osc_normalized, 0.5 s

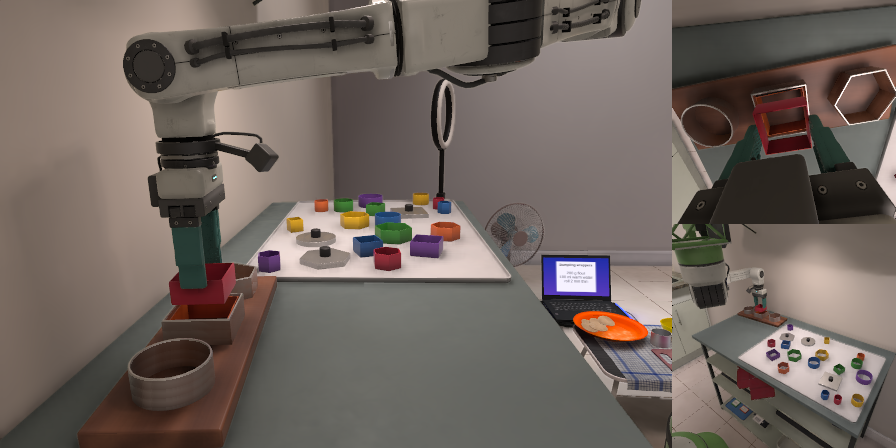R 804 410 104, 0 -1 -100, 29 -96 1, 61. Base. Camera 487 877 289, 29 -93 -25, -96 -29 -3

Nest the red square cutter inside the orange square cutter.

[0.007, 0.004, -0.024, 0.000, 0.000, 0.000, -0.18, 0.000, 0.000, 0.000]
